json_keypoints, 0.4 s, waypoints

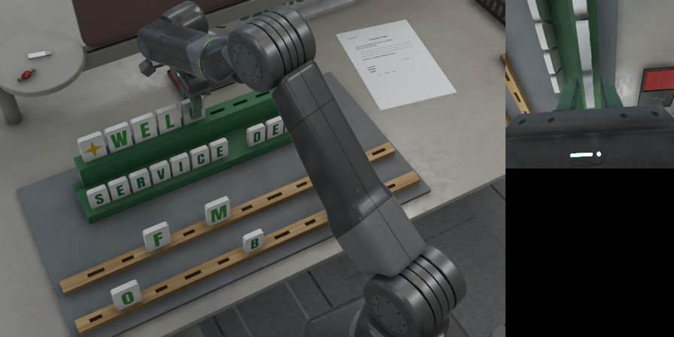R 704 108 142, 0 1 -100, 100 2 0, 36. Base. Camera -278 451 1223, 56 -28 -78, -45 -89 0
{"arm": {"points": [704.8, 107.2, 261.9, 676.4, 107.3, 141.9, 732.3, 108.3, 141.8]}, "base": [0.0, 0.0, 0.000]}

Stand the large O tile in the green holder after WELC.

{"arm": {"points": [694.8, 115.3, 311.1, 666.6, 115.4, 191.2, 722.5, 116.4, 191.1]}, "base": [0.0, 0.1, 0.000]}
